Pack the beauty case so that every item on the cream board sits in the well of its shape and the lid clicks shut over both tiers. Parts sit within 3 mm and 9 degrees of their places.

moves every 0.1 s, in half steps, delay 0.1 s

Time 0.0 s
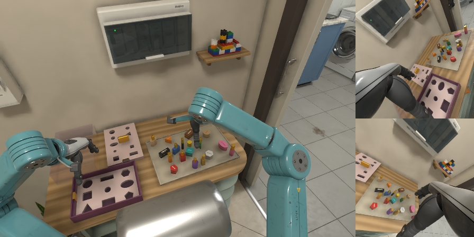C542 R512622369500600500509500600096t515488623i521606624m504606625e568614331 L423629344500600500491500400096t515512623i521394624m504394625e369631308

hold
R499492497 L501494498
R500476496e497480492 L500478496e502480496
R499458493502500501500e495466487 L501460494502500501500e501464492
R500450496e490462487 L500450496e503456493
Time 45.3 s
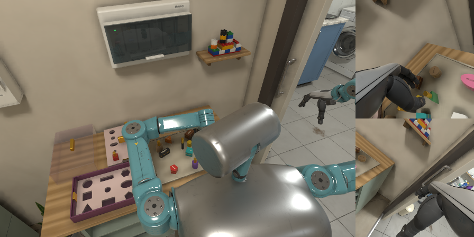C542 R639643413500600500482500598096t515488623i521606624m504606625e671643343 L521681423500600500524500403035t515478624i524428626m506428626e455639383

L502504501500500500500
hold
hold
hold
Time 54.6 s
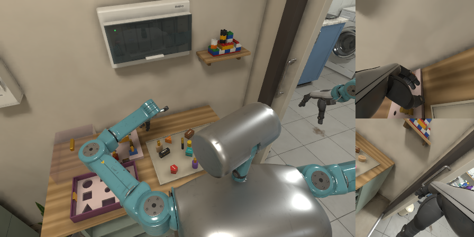C542 R639643413500600500482500598096t515488623i521606624m504606625e671642343 L454680436500600504569503427027t515475625i524432626m506432625e422641361

L609500463496528500500
L609500463497526501500
L607500462498526499500
L606500464496528500500e540492533
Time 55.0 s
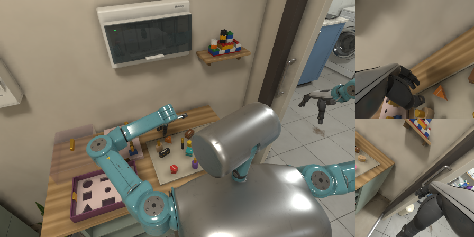C542 R639643413500600500482500598096t515488623i521606624m504606625e671642343 L477680428500600502553502415027t515475625i524432626m506432625e427641366

L603500465496526500500e545490536
L588500469497522501500e543494532
L567502477498516499500e533498524
L536500488498510499500
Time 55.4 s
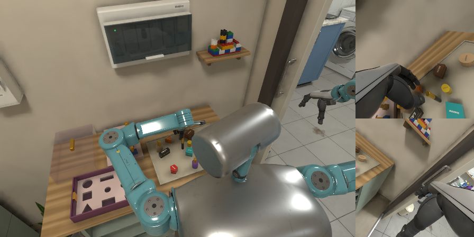C542 R639643413500600500482500598096t515488623i521606624m504606625e671642343 L497680421500600500537500407027t515475625i524432626m506432625e436640373

L513498495
hold
L499500502
hold
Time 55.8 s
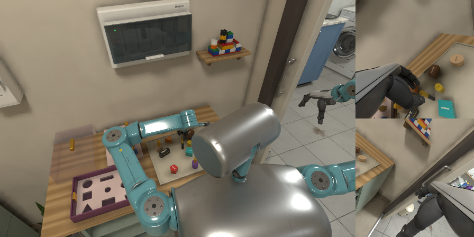C542 R639643413500600500482500598096t515488623i521606624m504606625e671642343 L500680420500600500534500406027t515475625i524432626m506432625e439639375

hold
L500510500
L500520500
L500528500
L500530500
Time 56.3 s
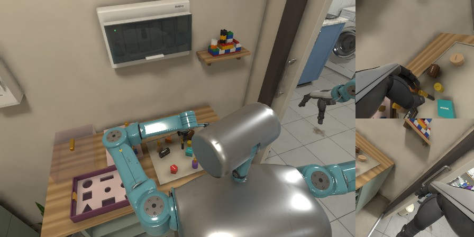C542 R639643413500600500482500598096t515488623i521606624m504606625e671642343 L500682420500600500534500406027t515475625i524432626m506432625e438640375

L500526500
L500520500
hold
hold
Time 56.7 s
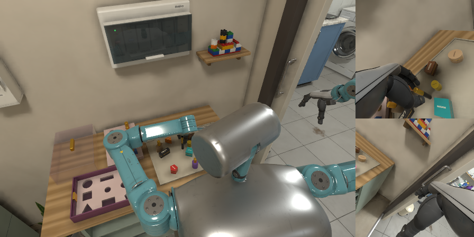C542 R639643413500600500482500598096t515488623i521606624m504606625e671642343 L500687420500600499534500406027t515475625i524432626m506432625e438643375

hold
L500500500t500493500i500506500m500504501
hold
Lt500493500i500506500m500505500
Lt500494500i500506500m500506500
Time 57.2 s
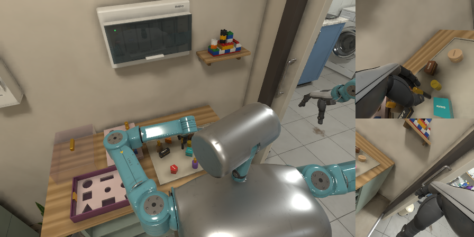C542 R639643413500600500482500598096t515488623i521606624m504606625e671642343 L500688420500600500534500406019t515470625i524436626m506435626e438644375

Lt500495500i500506500m500506500
Lt500495500i500507500m500506500
Lt500494499i500507499m500506499
Lt500497499i499503499m500502499
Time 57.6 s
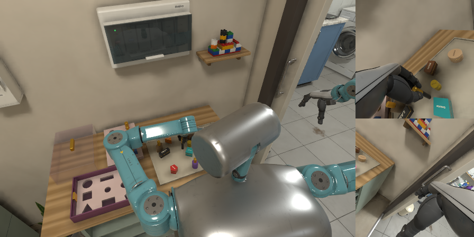C542 R639643413500600500482500598096t515488623i521606624m504606625e671642343 L500688420500600500534500406007t515464625i524443626m506442626e438644375

Lt500493497i499503498m500502498
Lt501489496i498504498m500504498
hold
L500498500
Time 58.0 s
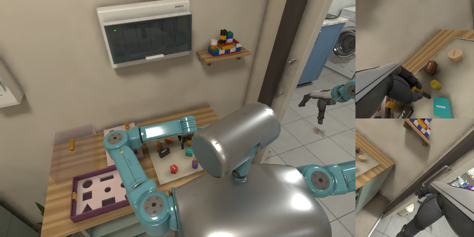C542 R639643413500600500482500598096t515488623i521606624m504606625e671642343 L500688420500600500534500406005t515463624i524444626m507442625e438644375

L500496500i499505498
L500492500
L498482499
L496464500
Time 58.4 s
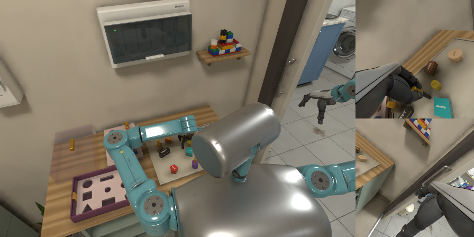C542 R639643413500600500482500598096t515488623i521606624m504606625e671642343 L500687420500600500534500406004t515463624i524444625m507442626e438643375

L481444498
L460426497e473456477
L435426497
L414440497m499505497
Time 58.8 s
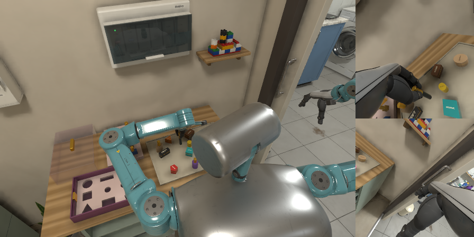C542 R639643413500600500482500598096t515488623i521606624m504606625e672642343 L495676420500600500534500406004t515463624i524444625m507442626e435637373

L399462496
L392478496
L391488495
L389494494500502500500
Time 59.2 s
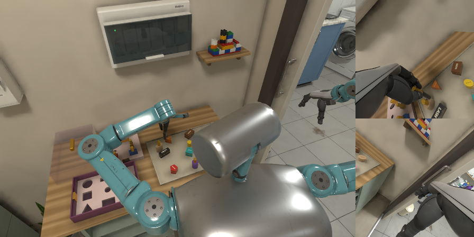C542 R639643413500600500482500598096t515488623i521606624m504606625e672642343 L475666419500600500534500406004t515463624i524444625m506443625e422635360

L389500494e446508419
L389500494
L389500494
L388502496
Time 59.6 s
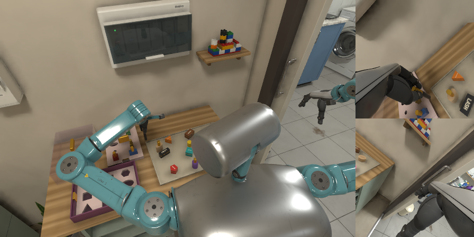C542 R639643413500600500482500598096t515488623i521606624m504606625e671642343 L449666418500600500533500406004t515463624i524445625m506443625e409638340

L389508494
L391514495
L397530495
L403546496
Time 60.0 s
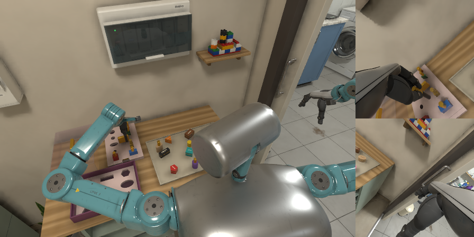C542 R639643413500600500482500598096t515488623i521606624m504606625e671642343 L428667417500600499533499406004t515463624i524445625m506443625e405640331

L425556495501502503500
L455560497
L480548500
L494524499
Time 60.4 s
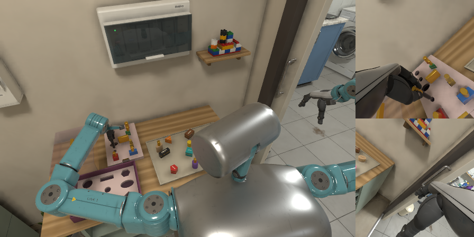C542 R639643413500600500482500598096t515488623i521606624m504606625e671642343 L412678416500600500532500405004t515463624i524445625m506443625e404644323

L500506500
hold
hold
hold
L503508499503500497500
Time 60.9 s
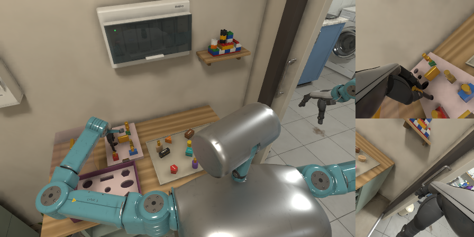C542 R639643413500600500482500598096t515488623i521606624m504606625e671642343 L411681416499600500532500405004t515463624i524445625m506443625e403644323

L505514498508500497500
L503514497
L501510498
L500514500
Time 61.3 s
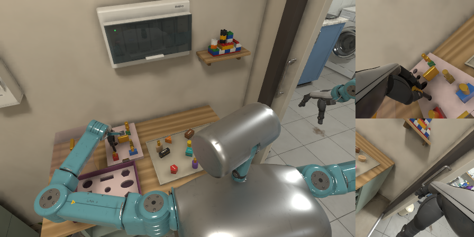C542 R639643413500600500482500598096t515488623i521606624m504606625e671642343 L412684416501600503532503405004t515463624i524445625m506443625e403645321

L500518500
L501520498
L500516500
L500510500
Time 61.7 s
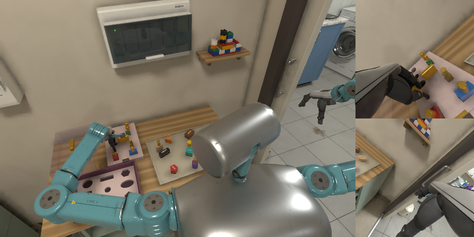C542 R639643413500600500482500598096t515488623i521606624m504606625e671642343 L412687416501600503532503405004t515463624i524445625m506443625e403646320

hold
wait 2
Lt501495498i499503499m500502499
Lt500499500i500501500m500501500
Lt500501500i500499500m500499500
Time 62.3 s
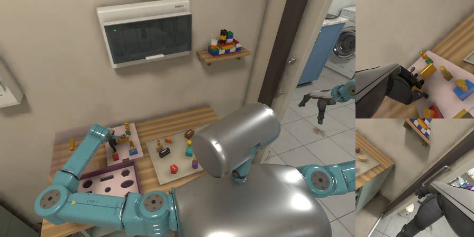C542 R639643413500600500482500598096t515488623i521606624m504606625e671642343 L412688416501600503532503405004t515463624i524444625m506443625e403646320

Lt500501500i500498500m500498500
Lt500502500i500497500m500497500
Lt500503500i500497500m500497500
Lt500508500i500491500m500491500
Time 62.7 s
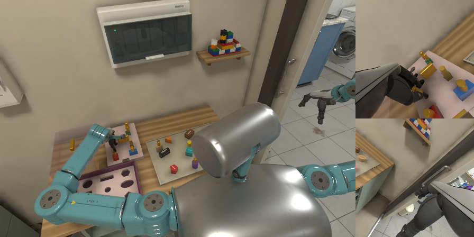C542 R639643413500600500482500598096t515488623i521606624m504606625e671642343 L412688416501600503532503405008t515465624i524442626m506441625e403646320

Lt500508500i500491500m500493500
hold
Li499498500
hold
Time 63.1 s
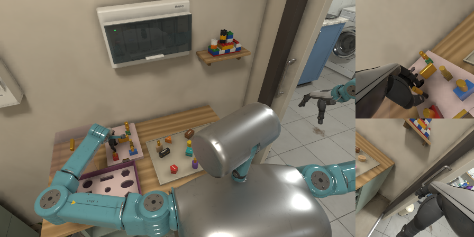C542 R639643413500600500482500598096t515488623i521606624m504606625e671642343 L412688416501600503532503405025t515473624i524433626m506433625e403646320

hold
L499500502
L498500504e500490504
L501486503e501490507
L504462502
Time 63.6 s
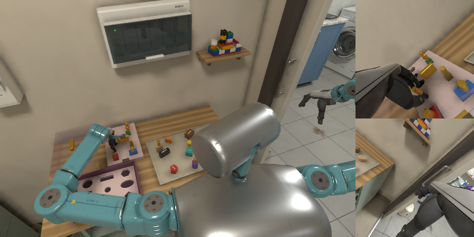C542 R639643413500600500482500598096t515488623i521606624m504606625e671642343 L412687417501600503532503405026t515474624i524433625m506433625e403645321

L526456501
L560460503498502499500
L588474504497504501500
L599486505497504501500
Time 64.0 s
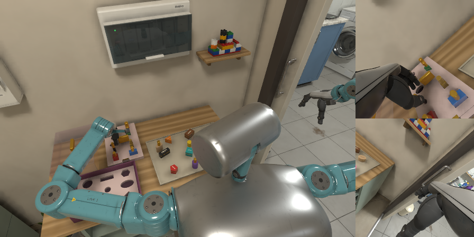C542 R639643413500600500482500598096t515488623i521606624m504606625e671642343 L420680417501600503532502405026t515474624i524433625m506433625e403644323

L601496504497504501500
L601500504498504499500e514494552
L601502506498504499500e517492556
L601500506498504499500
